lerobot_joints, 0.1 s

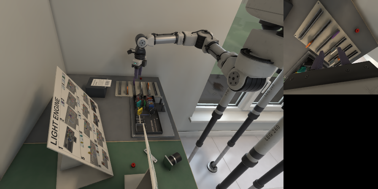R joints 89 98 -96 94 98 -84 35, 641 -366 906, 0 0 -100, -52 -85 -1, 44. Torso joints 636. Base. Camera 751 476 1389, -14 -79 -60, -99 10 10
{"j1.pos": 89.1, "j2.pos": 98.1, "j3.pos": -95.7, "j4.pos": 93.7, "j5.pos": 98.0, "j6.pos": -83.6, "j7.pos": 35.2, "grip.pos": 40, "t1.pos": 635.6, "forward.pos": 0.0, "left.pos": 0.0, "turn_left.pos": 0.0}

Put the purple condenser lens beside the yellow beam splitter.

{"j1.pos": 86.4, "j2.pos": 96.0, "j3.pos": -95.7, "j4.pos": 86.1, "j5.pos": 96.0, "j6.pos": -84.5, "j7.pos": 7.0, "grip.pos": 40, "t1.pos": 636.9, "forward.pos": 0.1, "left.pos": 0.0, "turn_left.pos": 0.0}
